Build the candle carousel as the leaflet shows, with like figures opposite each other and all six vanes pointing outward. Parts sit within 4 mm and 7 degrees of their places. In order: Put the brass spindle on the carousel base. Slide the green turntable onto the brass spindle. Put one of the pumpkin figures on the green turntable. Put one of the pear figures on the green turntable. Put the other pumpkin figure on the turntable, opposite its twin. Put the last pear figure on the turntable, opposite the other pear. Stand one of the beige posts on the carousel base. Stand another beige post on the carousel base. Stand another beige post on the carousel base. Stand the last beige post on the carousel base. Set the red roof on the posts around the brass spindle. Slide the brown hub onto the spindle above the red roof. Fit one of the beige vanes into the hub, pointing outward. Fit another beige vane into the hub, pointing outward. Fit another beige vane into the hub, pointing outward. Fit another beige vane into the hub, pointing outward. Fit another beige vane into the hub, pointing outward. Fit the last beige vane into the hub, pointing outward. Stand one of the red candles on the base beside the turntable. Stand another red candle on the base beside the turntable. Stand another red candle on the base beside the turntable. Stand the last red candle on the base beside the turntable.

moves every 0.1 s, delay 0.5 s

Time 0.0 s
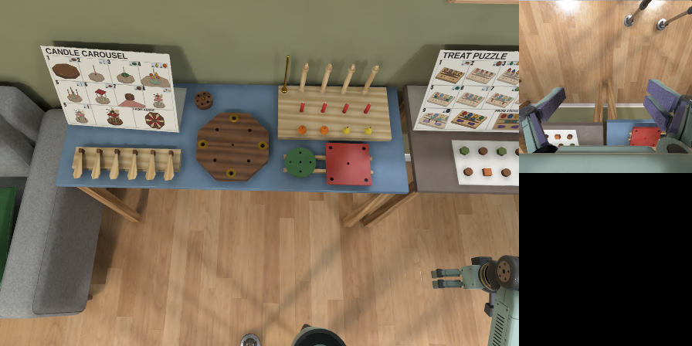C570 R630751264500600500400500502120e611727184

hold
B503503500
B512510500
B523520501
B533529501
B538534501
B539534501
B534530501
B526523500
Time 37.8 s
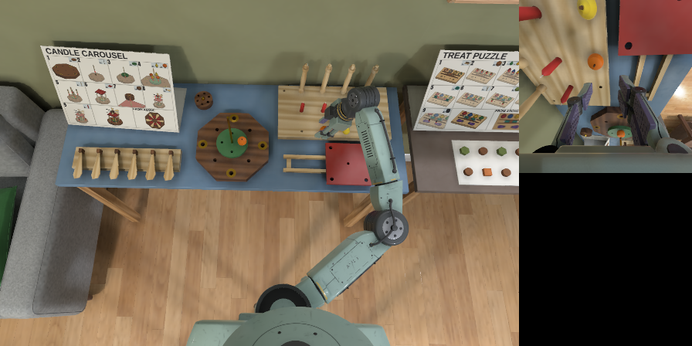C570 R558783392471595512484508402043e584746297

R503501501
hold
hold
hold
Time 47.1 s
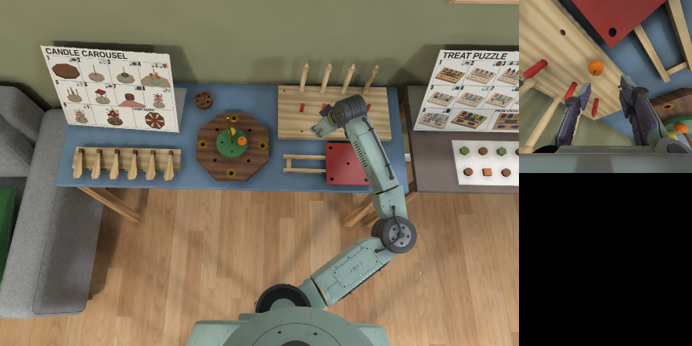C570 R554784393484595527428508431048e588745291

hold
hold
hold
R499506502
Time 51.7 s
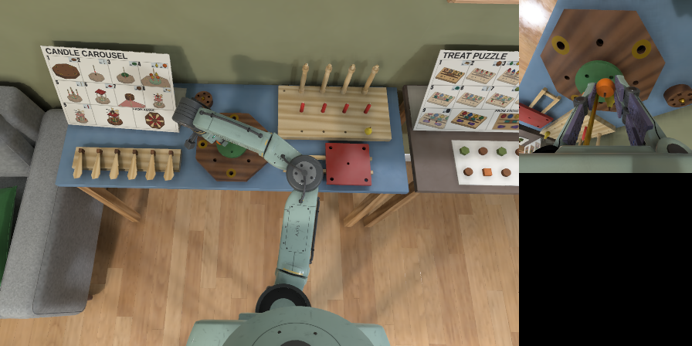C570 R462782382525596513430509570030e526726329

R500500500
hold
hold
R499505500501500500500e499498500
R499510500501500499500
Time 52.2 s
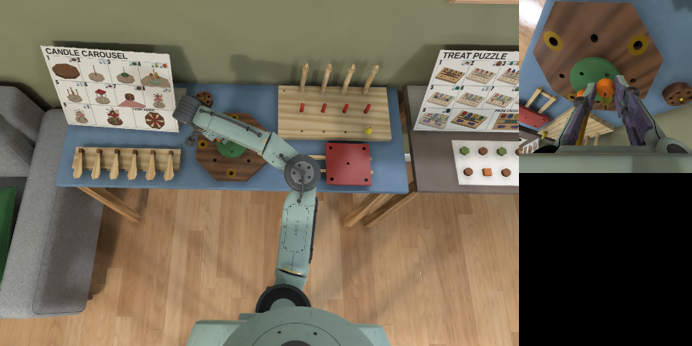C570 R462783383525596514430508571030e525727330

R499510500
R500508500
R500506500
R500504500
R500503500
hold
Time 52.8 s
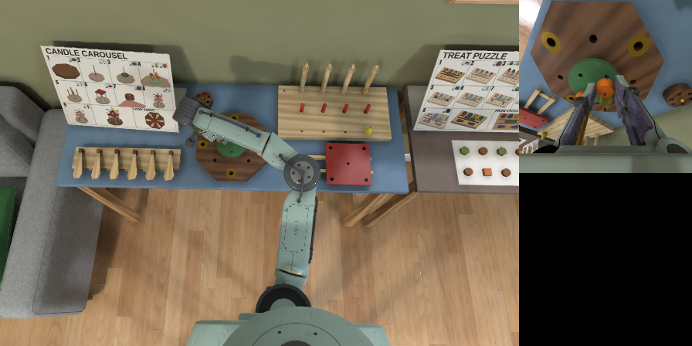C570 R462785383526595515430509571030e525727330

hold
hold
R500501500
R500502500
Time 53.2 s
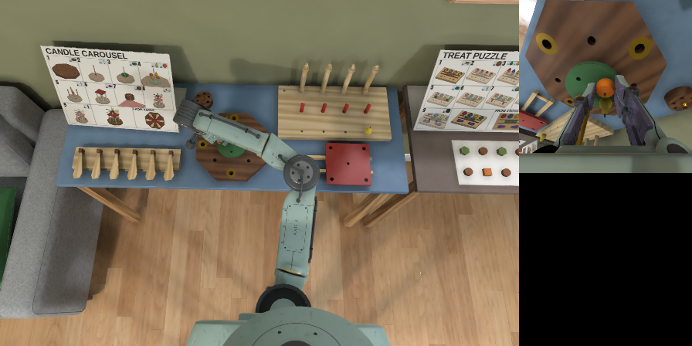C570 R462787383526595515430508571030e525728330

R500503501
R500503501500500500514
R500503500500500500509
hold
R500500500
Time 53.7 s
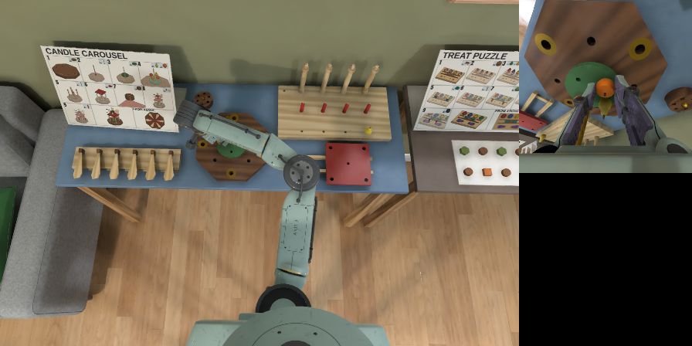C570 R462788383526595515430508571030e525729330

hold
hold
hold
R500495500
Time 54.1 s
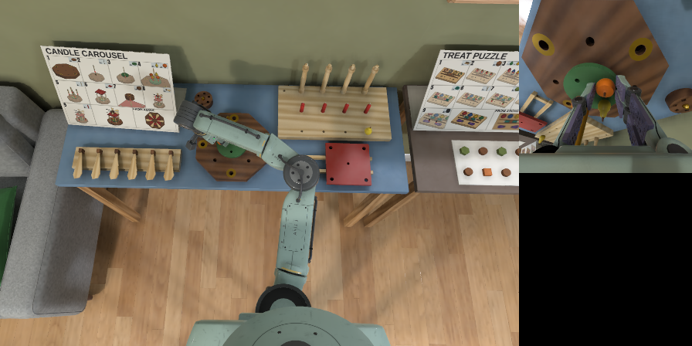C570 R462789383526595515430509571039e525729330

R499488500
R497482498
R495477496
R496472492e498483495
R499467488e502480493
R507470480e512481491
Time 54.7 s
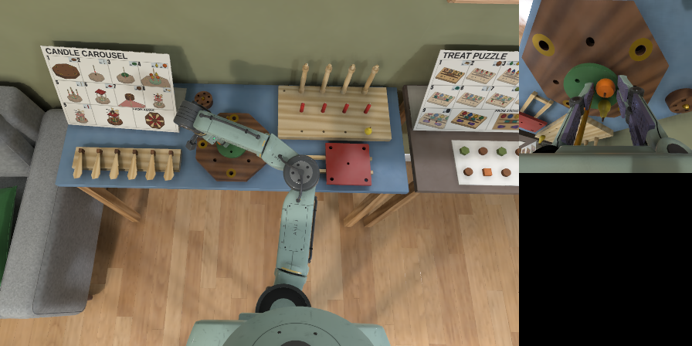C570 R462788383526595515430508571039e525728330

R517477473500499500500
R529486467
R538493464500498500504
R548500468499497500500e553494477
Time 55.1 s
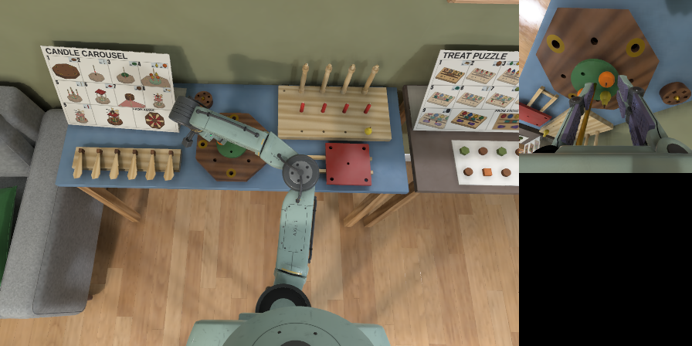C570 R461777381526595515430508571039e524722328

R555504478499497500500e553498474
R560507490499497500500e552504472
R564508499499497499500e550508470
R568509506499497499500e547511469
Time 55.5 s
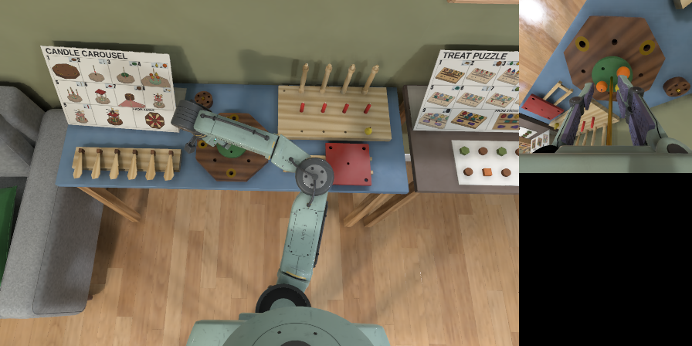C570 R469769369526595516429507570039e539717322

R568510512499496500500e542513469
R566511516499496500500e536513470
R565510518500496499500e530513472
R565510520500496499500e525513475
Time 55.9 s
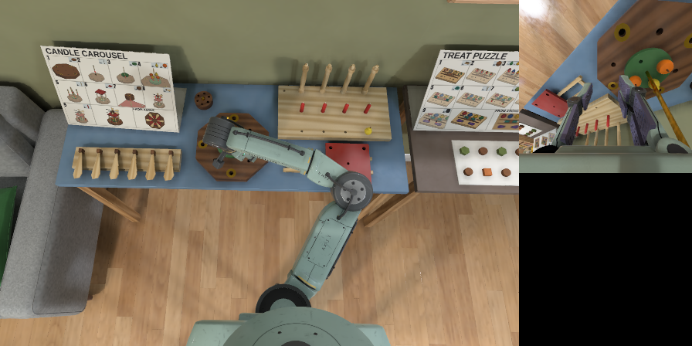C570 R492770362525595518425507566043e561717311

R564510521501497499500e521513478
R565511522501497499500e518513480
R565510522501496500500e515513483
R564509522500496500500e511512488
